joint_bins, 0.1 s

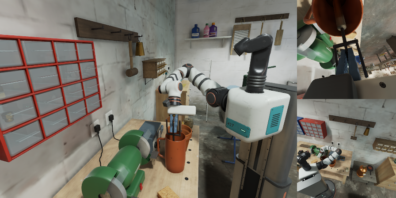R joints -1 116 128 -56 46 -26, 353 -149 252, 29 41 -86, -81 59 1, 6. Torso joints 831. Camera 688 414 612, -35 -89 -30, -93 37 -4

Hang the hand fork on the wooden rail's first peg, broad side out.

128 128 128 128 128 128 0 128
